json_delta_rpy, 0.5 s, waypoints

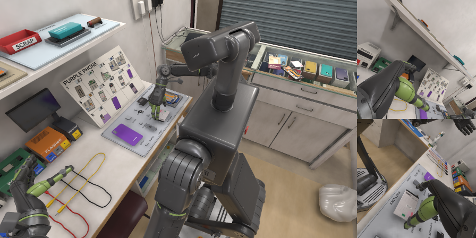R 377 -155 46, -1 3 -100, -10 99 3, 96, tips 15 -10 124, 24 104 125, 6 104 125, -10 40 66, -21 39 60. L 386 376 309, 30 -94 -17, -95 -28 -11, 96, tips 15 12 123, 21 -106 124, 4 -106 125, -13 -107 122, -28 -104 102. Base. Camera -57 413 773, 33 -58 -75, -88 -48 -1

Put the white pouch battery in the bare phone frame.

{"right": {"position": {"x": -7.9, "y": -3.9, "z": -26.0}, "rotation": {"roll": -0.4, "pitch": -0.3, "yaw": 0.1}, "thumb": {"thumb_x": 0.1, "thumb_y": 0.0, "thumb_z": 0.1}, "index": {"index_x": 0.0, "index_y": -0.1, "index_z": 0.3}, "middle": {"middle_x": 0.0, "middle_y": 0.2, "middle_z": 0.0}, "ring": {"ring_x": 0.0, "ring_y": 0.0, "ring_z": -0.1}, "little": {"little_x": 0.2, "little_y": 0.0, "little_z": -0.7}}, "left": {"position": {"x": -0.5, "y": -0.7, "z": 0.3}, "rotation": {"roll": 0.0, "pitch": -0.1, "yaw": 0.0}}}
